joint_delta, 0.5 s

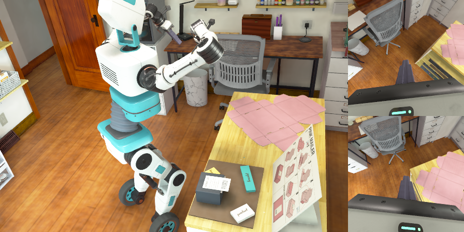R joints 145 49 -121 122 -80 62 67, 472 -162 1068, 52 17 -84, 9 -99 -14, 0. L joints 95 50 -62 122 -98 95 67, 473 163 1068, 52 -18 -83, -10 -98 15, 0. Torso joints 304. Base. Camera -601 -1392 1846, 43 70 -57, 80 -59 -11

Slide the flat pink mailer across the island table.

R500502500500500500499500 L500498499500498500501501 B533497407
